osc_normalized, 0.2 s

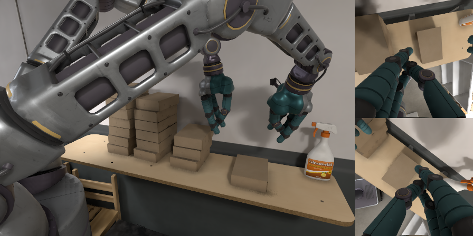R 926 81 1335, 19 47 -86, 98 -16 12, 0, tips 0 37 223, 37 15 249, 0 55 252, -37 15 249. L 778 246 1338, 22 -3 -98, 54 -83 14, 0, tips 0 -29 227, 37 -15 249, 0 -49 253, -37 -15 249. Camera 225 -544 1658, 37 88 -30, 92 -39 -1

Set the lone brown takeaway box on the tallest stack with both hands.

[0.085, -0.003, -0.175, 0.107, 0.078, -0.185, 1.00, 0.000, -0.006, -0.004, 0.000, 0.000, 0.000, 0.000, 0.009, 0.006, 0.000, 0.000, 0.000, 0.079, -0.079, -0.209, -0.022, -0.024, 0.064, 1.00, 0.000, 0.000, 0.000, 0.000, 0.000, 0.000, 0.000, 0.000, 0.000, 0.000, 0.000, 0.000]
